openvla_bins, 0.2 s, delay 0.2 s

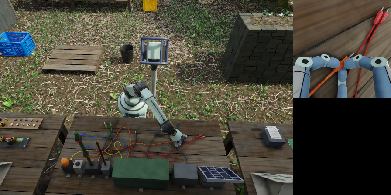R 273 344 1520, 51 56 65, 48 44 -76, 11, tips 0 -14 131, 11 7 130, -12 7 132. Base. Camera 1359, 0 -67 -74

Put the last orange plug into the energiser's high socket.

128 121 121 128 128 128 0 128 129 128 128 128 128 129 127 127 128 128 128
